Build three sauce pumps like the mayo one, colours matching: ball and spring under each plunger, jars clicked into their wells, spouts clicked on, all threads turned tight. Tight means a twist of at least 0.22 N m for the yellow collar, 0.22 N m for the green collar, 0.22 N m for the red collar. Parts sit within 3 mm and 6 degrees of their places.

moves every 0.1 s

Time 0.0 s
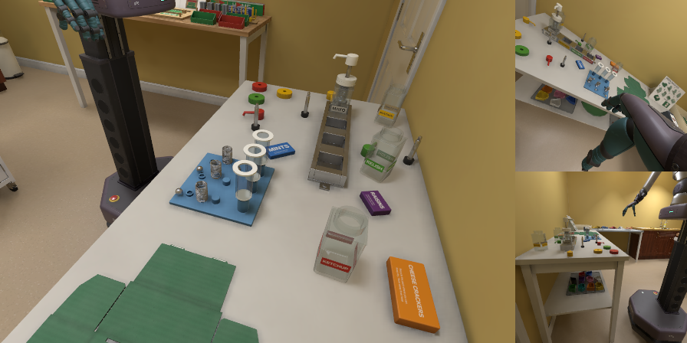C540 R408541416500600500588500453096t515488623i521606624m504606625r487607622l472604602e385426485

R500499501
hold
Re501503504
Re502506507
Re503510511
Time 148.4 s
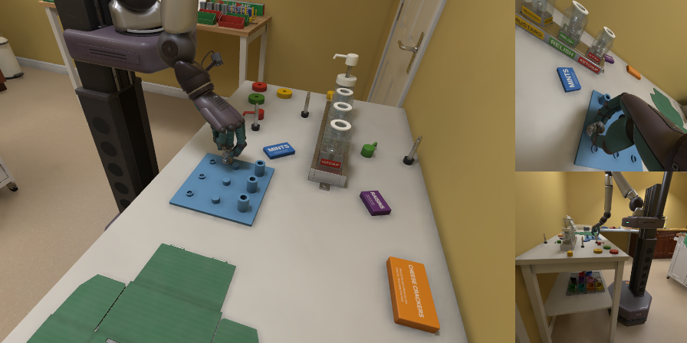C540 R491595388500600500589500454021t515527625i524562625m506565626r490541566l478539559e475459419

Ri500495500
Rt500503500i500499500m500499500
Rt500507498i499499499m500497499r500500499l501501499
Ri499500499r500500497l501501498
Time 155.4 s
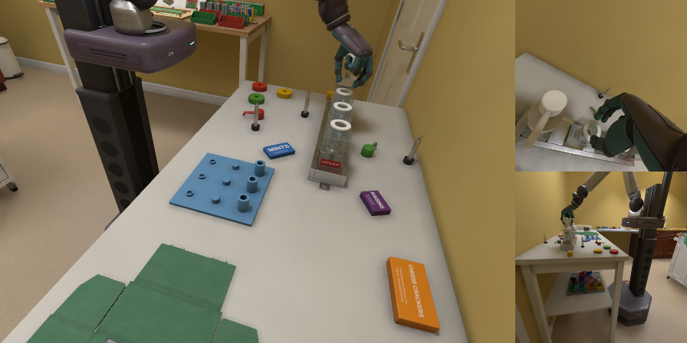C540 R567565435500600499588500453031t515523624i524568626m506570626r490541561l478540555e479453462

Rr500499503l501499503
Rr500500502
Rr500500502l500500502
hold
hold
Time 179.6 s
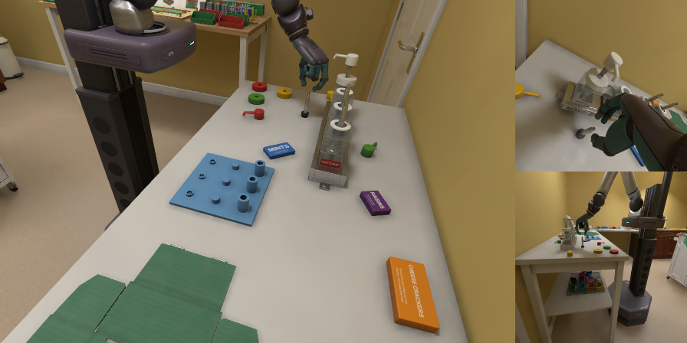C540 R548580459500600500582500442026t515526624i524567625m506567625r490540566l478539559e479453459

hold
hold
R499510499
R499521499
R499534499
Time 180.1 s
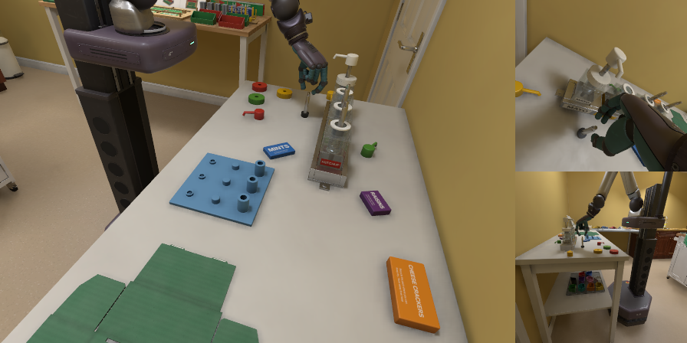C540 R548583459500600500582500442026t515526624i524567625m506567625r490540566l478539559e481454460

R499539499
R499534499
R498525499
hold
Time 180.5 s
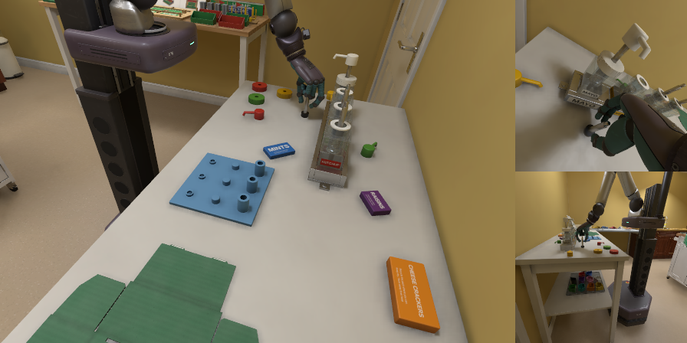C540 R548593459500600500582500442026t515526624i524567625m506567625r490540566l478539559e489461462

R498506500
R499501500
hold
hold
Rt500504500i500496500m500496500
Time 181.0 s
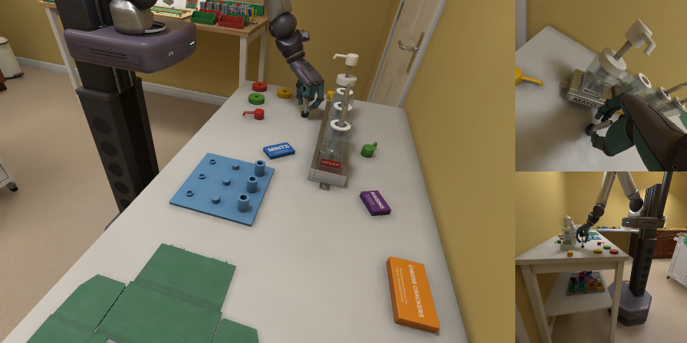C540 R548595459500600500582500442026t515526624i524567625m506567625r490540566l478539559e490462462

hold
Ri500496500m500495500
Rt500503500i500495500m500495500
Rt500503500m500495500
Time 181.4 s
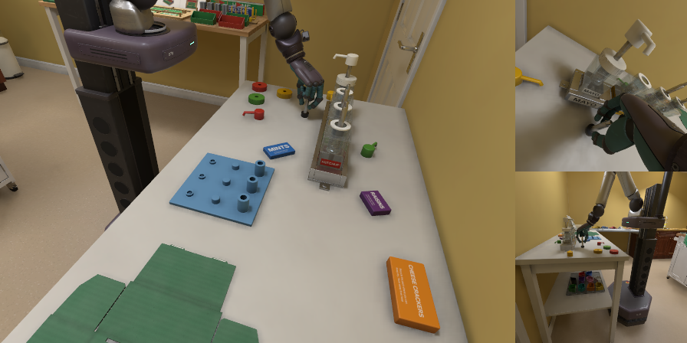C540 R548595459500600500582500442018t515530624i524563625m506562625r490540566l478539559e490462462

Ri500495500m500495500
Rt500503500i500495500m500495500
Rt500503500i500495500m500495500
Rt500503500i500495500m500495500
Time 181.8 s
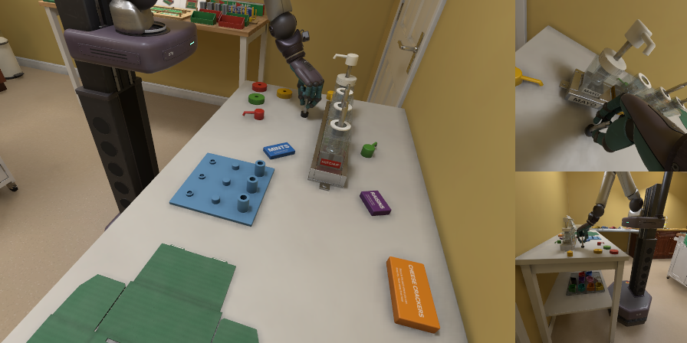C540 R548595459500600500582500442008t515533624i524556625m506556625r490540566l478539559e490462462

Rt500501500i500495500m500497500
Ri499499499m500499499
Rt500505499i499499499m500498499r500500498l501500499
R499498499i499501500m500499499r500500497l501500498
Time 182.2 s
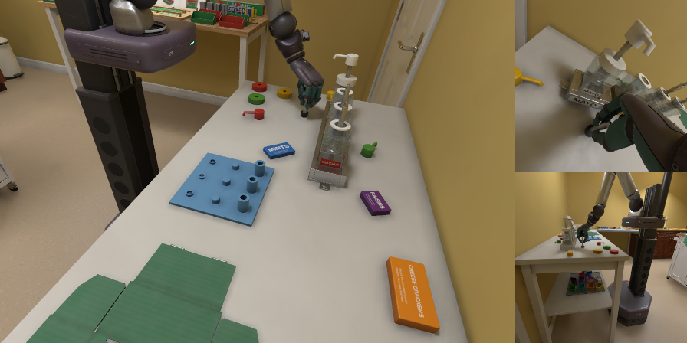C540 R548595459500600500582500442006t515533624i524554625m506554625r490540565l478539559e490462462

R499490498i500499500m500497499
R501479496i500497499r500501497l500500498
R505463490l500501498
R510450484
